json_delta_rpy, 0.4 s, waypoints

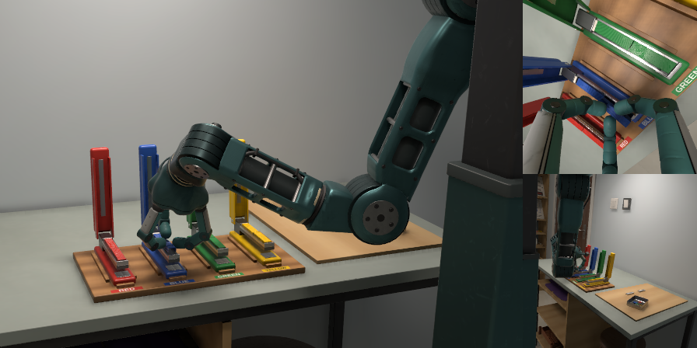R 339 356 55, 36 8 -93, -93 3 -36, 14, tips 0 -15 136, 14 8 137, -13 8 137. Base. Camera -759 659 473, 89 -38 -25, -39 -92 3

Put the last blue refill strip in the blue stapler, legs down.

{"arm": {"position": {"x": 1.9, "y": -2.3, "z": -4.7}, "rotation": {"roll": 0.2, "pitch": -4.9, "yaw": -0.1}, "grip": 0.08, "thumb": {"thumb_x": 0.0, "thumb_y": -0.4, "thumb_z": -0.7}, "index": {"index_x": -2.3, "index_y": -1.1, "index_z": -0.8}, "middle": {"middle_x": 2.2, "middle_y": -1.0, "middle_z": -0.8}}, "base": {"forward": 0.0, "left": -0.1, "turn_left": 0.0}}
